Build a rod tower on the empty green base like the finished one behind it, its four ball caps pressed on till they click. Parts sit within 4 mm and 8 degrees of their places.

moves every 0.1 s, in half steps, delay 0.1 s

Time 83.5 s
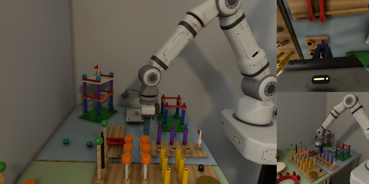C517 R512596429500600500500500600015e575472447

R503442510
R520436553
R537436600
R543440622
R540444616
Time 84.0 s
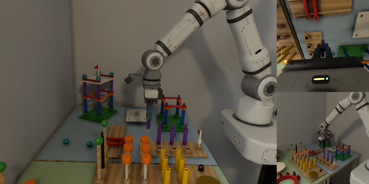C517 R516582440500600499499501600015e586464453

R539450610
R540452612
R541454614
R539456614
R538464611
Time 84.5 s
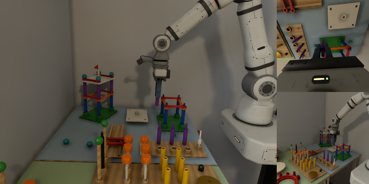C517 R526569469500600499500501600015e602457465

R537470605
R531482588
R522492567
R513502540
R506506521
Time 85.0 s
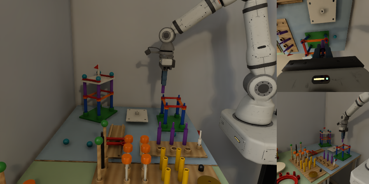C517 R535562492500600499500501600015e610455470

R504506507
hold
hold
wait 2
R500502500
R501506502
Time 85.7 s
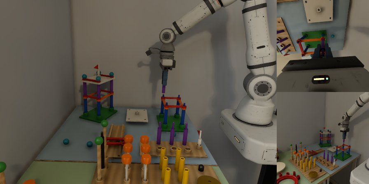C517 R536563495500600499499501600015e609455471

R503510501
R502512499
R500510500
R500510500
R500508500
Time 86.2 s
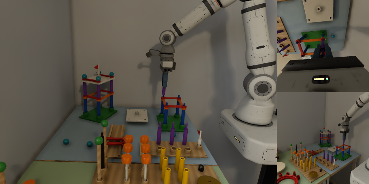C517 R536566495500600499500501600015e608455471

R500508500
R500508500
R500510500
R500508500
R500506500
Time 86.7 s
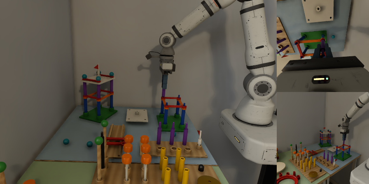C517 R536568495500600499500501600015e607456472

hold
hold
R500502500500500500515
hold
hold
R500500500
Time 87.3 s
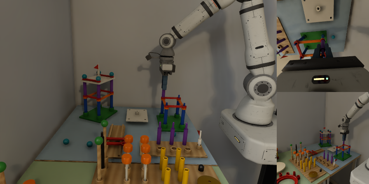C517 R536569495500600499500501600020e606456472

hold
hold
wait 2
R500480500
R500458500
R502428499
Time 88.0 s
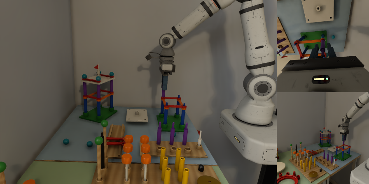C517 R536568495500600499500501600030e607456472

R499414494
R493436454
R485474411
R480510380
R480528376
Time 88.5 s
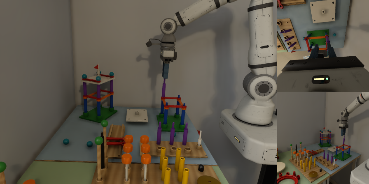C517 R534553486500600500500500600030e615453467

R480540376
R478548377
R479554378
R483558381
R484560387
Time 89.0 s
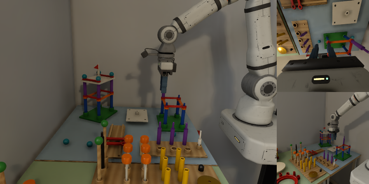C517 R529563455500600500500500600030e607455461

R484562396
R486558418
R490552440
R495536467
R497524486
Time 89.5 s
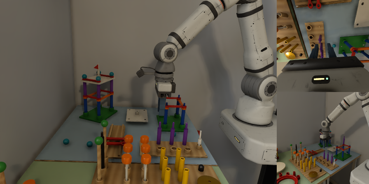C517 R525577431501600500500500600030e594460451

R500510496
hold
hold
hold
hold
R500514500
